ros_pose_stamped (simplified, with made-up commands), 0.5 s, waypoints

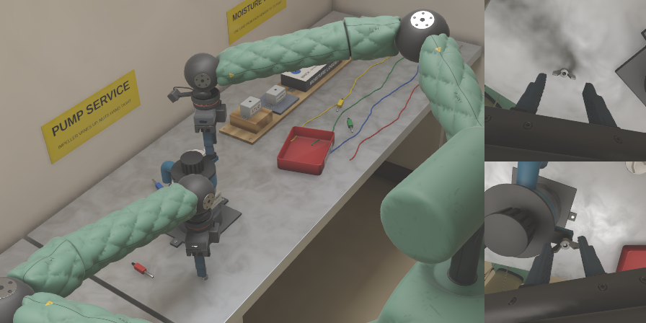R 859 -74 206, 0 0 -100, 72 -69 0, 37. L 668 99 54, 1 0 -100, 73 -69 1, 54. Camera -331 654 1199, 66 -45 -60, -60 -79 -6
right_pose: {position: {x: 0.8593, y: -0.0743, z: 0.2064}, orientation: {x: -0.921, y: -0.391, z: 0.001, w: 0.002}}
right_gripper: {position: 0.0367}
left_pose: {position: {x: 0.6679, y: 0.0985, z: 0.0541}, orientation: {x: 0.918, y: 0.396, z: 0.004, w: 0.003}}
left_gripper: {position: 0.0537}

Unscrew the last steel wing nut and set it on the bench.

right_pose: {position: {x: 0.8893, y: -0.1190, z: 0.2215}, orientation: {x: -0.922, y: -0.388, z: 0.001, w: 0.001}}
right_gripper: {position: 0.0005}
left_pose: {position: {x: 0.6765, y: 0.0926, z: 0.1372}, orientation: {x: 0.918, y: 0.396, z: 0.001, w: 0.002}}
left_gripper: {position: 0.0660}
